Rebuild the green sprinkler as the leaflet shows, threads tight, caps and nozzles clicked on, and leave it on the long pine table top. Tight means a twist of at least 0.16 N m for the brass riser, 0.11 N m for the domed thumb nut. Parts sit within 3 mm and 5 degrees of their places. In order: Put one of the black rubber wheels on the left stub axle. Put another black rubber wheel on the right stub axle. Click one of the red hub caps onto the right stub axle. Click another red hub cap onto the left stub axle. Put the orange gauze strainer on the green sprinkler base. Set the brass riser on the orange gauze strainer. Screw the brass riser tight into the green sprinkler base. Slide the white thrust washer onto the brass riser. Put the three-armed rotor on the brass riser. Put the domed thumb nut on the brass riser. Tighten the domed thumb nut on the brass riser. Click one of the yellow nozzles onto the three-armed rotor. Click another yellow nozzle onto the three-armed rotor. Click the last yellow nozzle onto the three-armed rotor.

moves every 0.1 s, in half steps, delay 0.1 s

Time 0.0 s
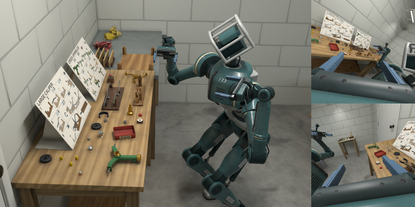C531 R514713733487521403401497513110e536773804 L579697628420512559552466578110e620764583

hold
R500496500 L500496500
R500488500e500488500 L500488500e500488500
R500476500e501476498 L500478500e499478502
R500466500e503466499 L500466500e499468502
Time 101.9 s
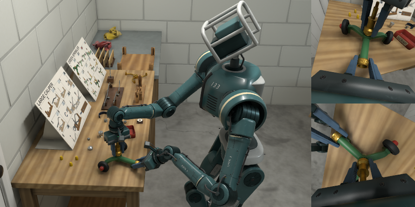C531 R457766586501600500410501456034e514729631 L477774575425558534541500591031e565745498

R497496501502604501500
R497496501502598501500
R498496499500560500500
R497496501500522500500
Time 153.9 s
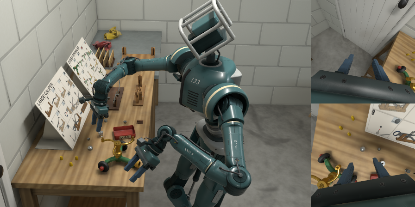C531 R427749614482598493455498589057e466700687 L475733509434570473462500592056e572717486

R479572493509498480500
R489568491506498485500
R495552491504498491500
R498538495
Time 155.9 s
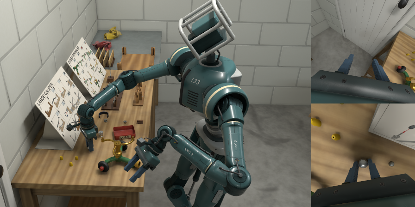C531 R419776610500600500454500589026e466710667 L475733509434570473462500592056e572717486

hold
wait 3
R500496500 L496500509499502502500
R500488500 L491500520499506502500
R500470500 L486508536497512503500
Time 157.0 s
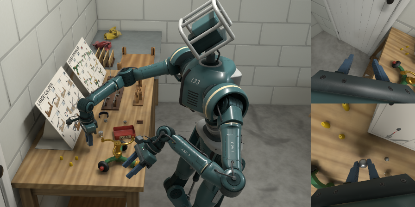C531 R419766609499600500453499588025e464705669 L472738521429567480474501596056e568722489

R527418488505490502500 L506558570499536506500
R539424486505490502500 L513554574501538507500
R548430484504490502500 L521548581501540507503
R559438476503488499500 L527536588501542507500e520512509
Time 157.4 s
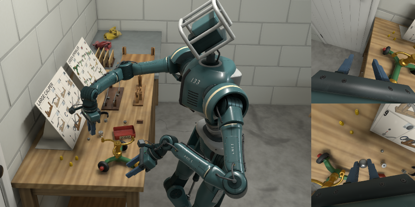C531 R425748607496600504447494585025e463697670 L473751537423564500500501600056e573726491

R567446466501488498500 L530526594504540506500
R574458456499488497500 L532520595504536506500
R576472452497488497500 L531514593502532505500
R577486453496488494500 L523516576501524503500
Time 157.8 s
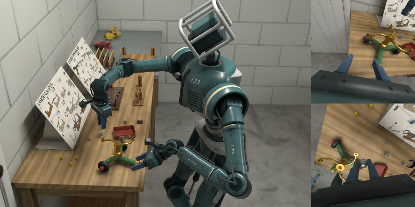C531 R440736599496600504440494580025e462693668 L479758557423560524530500595059e576729493

R578496458496490494500 L517522556501516503500
R567510468497492497500 L510526531502510501500
R552520477497494497500e502510486 L505524513
R530526487 L501514503
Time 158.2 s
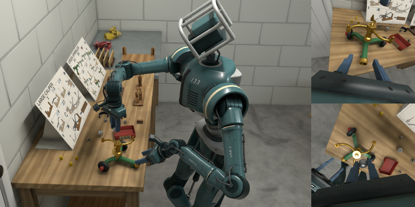C531 R456735590499600501433498575025e462695662 L483762570426558535543500590059e575734497

R511526494498498499500 L500506500500500500500
R503520499
R500512500
L500500500
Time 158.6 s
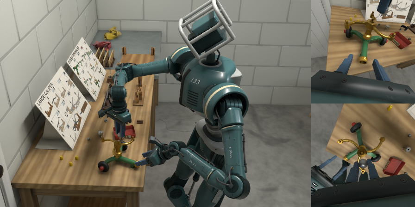C531 R460740588500600500432500573025e463697662 L483764570426558535543500590059e576734497

hold
hold
R487504490 L490508507
R475510478 L479516513500500500495
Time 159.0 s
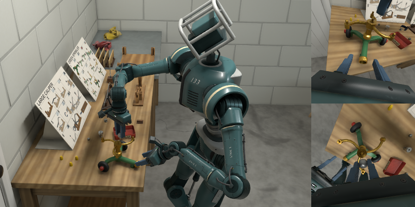C531 R460741588500600500432500573025e463698662 L483764570426558535543500590059e576734497

R481512483 L473526517500498500500
R493512495 L475534517499498502496e491532531
R500514500 L484534512e500526524
R500514500 L494528504
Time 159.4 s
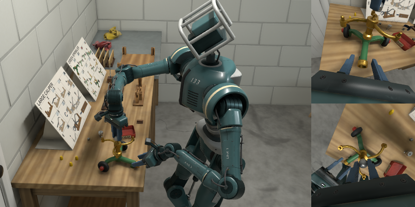C531 R457743585500600500432500573025e463698659 L478770574426558534542500591050e572740502

R500514500 L498518499
R500514500 L500510500
R502512501
R502508501
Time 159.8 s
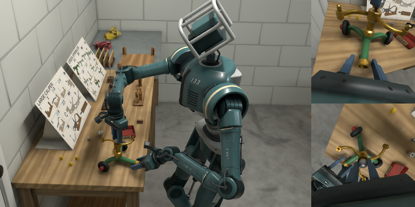C531 R457746585500600500432500573025e463700659 L477774574426557534542501591050e573742504

R502508501
L500500500503500499470
hold
L500500500500500500500
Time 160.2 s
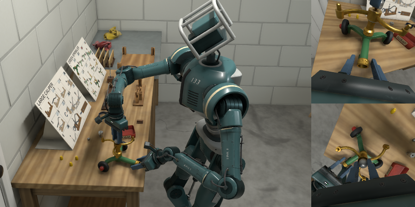C531 R457747585499600500432500573025e463700659 L478774574426557535542500591042e573742504

L500500500
hold
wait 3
R502508501501544498500
R502508501501590498500
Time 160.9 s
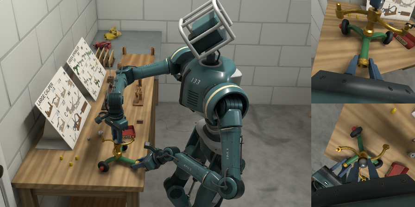C531 R457747585499600500432500574025e463700659 L478774575426557535542500591031e573742504

R502508501500602500500
R502508501502604501500
R502508501502606501500e503510499
R502508501500606500500
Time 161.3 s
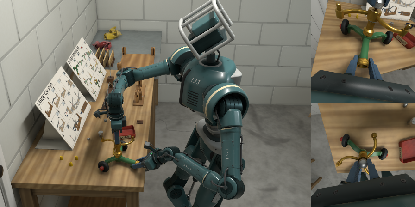C531 R457747585499600500498500600025e464703659 L478774575426557535542500591031e573742504

R502506501500606500500
R503506499500606500500
R503506499500606500500
R501506498500606500500e502504501
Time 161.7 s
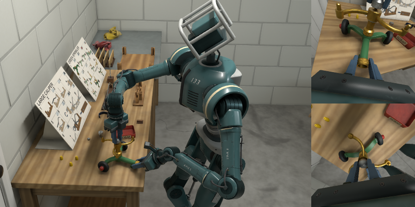C531 R457747585499600500571500570025e465705658 L478774575426557535542500591031e573742504

R501506498500604500500e498494504
R501506498500604500500
R501506498500606500500
R501506498499606502500e498496504
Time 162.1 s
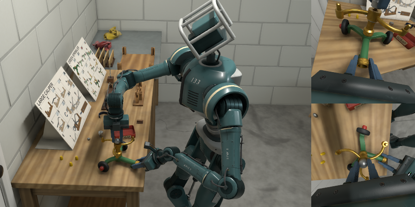C531 R457747585500600501600500498025e465706658 L478774575426557535542500591031e573742504

R501506498499606502500
R500506500500604500500e502506501
R500506500500604500500e502506501
R500506500500606500500e498496504
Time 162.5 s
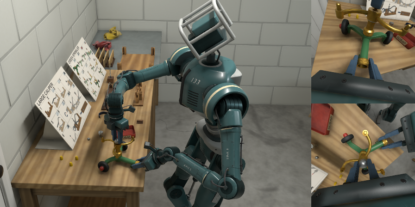C531 R457747585500600500568500427025e465706658 L478774575426557535542500591031e573742504

R500506500500608500500
R500506500502606501500
R500506500501606503500e500500500
R500506500499604502500e496488505
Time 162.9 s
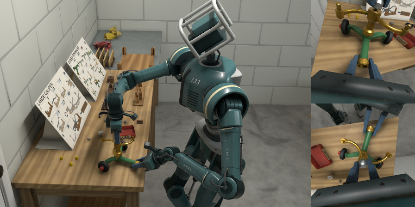C531 R457747585500600500495500400025e465707658 L478774575426557535542500591031e573742504

R500504500500606500500
R500504500500606500500
R500504500500606500500
R500504500500598500500e505514498
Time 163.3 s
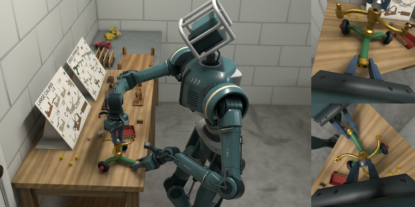C531 R457747585500600500425500434025e465707658 L478774575426557535542500591031e573742504

R500504500500562500500
hold
hold
hold
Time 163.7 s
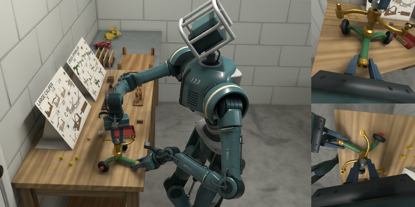C531 R457747585500600500403500476025e466709657 L478774575426557535542500591031e573742504

R500504500500500500515
R500504500500500500512
hold
hold
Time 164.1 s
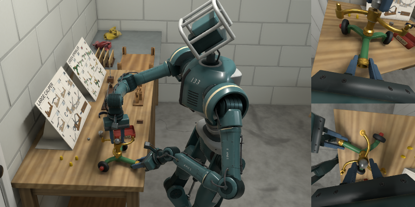C531 R457748585500600500403500475037e466709657 L478774575426557535542500591031e573742504

R500500500500476500500
R500500500500432500500
R499500502500404500500
R500500500500394500500
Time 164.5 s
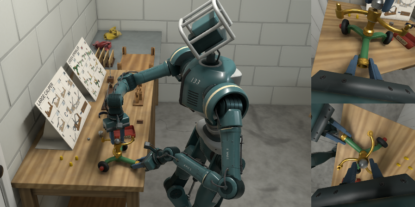C531 R457748585500600500417500444037e466708658 L478774575426557535542500591031e573742504

R500500500500394500500e494482504
R500500500501394498500
R500500500501394498500
R500500500501392498500
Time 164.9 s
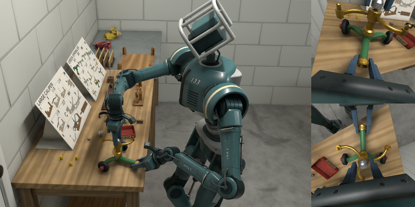C531 R457748585500600500484500401037e464705658 L478774575426557535542500591031e573742504

R500502500501394498500e496482505
R498500499498394499500
R499500502498392499500
R500500500501394498500
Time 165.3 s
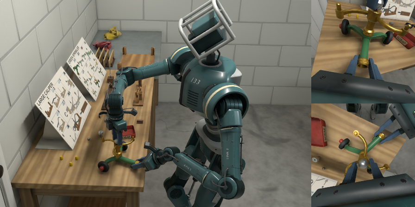C531 R457748585500600500562500421037e464701659 L478774575426557535542500591031e573742504

R500500500501394498500
R501500498500392500500
R500500500500394500500e497484503
R500500500501394498500
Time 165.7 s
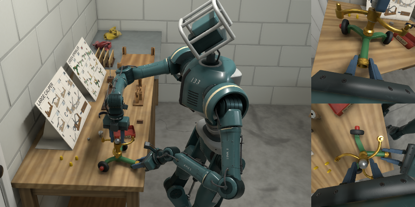C531 R457748585500600500600500492037e463700659 L478774575426557535542500591031e573742504

R500500500501394498500
R500500500500394500500
R500500500498394499500
R500500500499394497500
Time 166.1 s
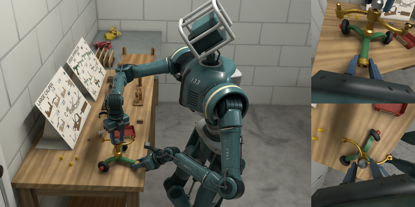C531 R457748585500600500574500567037e463697659 L478774574426557535542500591031e573742504

R500500500501394498500e498486499
R500500500500394500500
R500500500500394500500
R500500500500392500500
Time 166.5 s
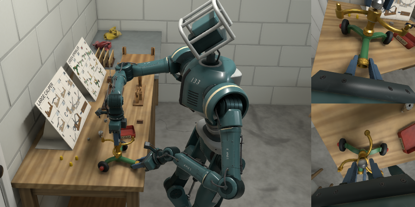C531 R457748585500600500502500600037e462695660 L478774574426557535542500591031e573742504

R498500499499392497500
R498500499499394497500e498488499
R500500500500394500500
R500500500500392500500
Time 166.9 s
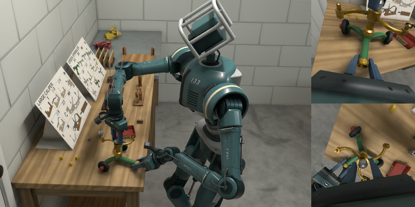C531 R457748585500600500428500569037e462693659 L478774574426557535542500591031e573742504

R500500500501418498500
R500500500500462500500
hold
R500500500500500500500
